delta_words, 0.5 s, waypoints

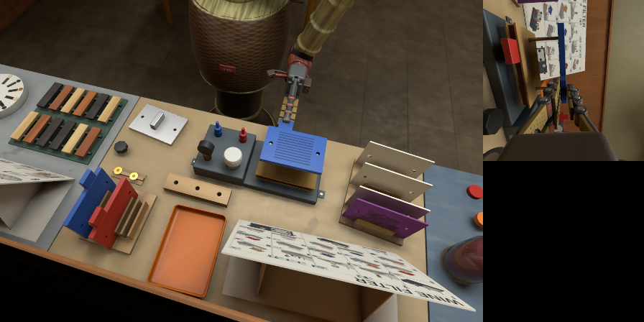R 136 649 510, -25 -1 -97, 0 -100 1, 11. Base. Camera 785, 1 87 50, 100 -2 0

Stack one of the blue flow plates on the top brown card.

R right 1 down 13 near 1 tipaway 0 close 11 B500500500
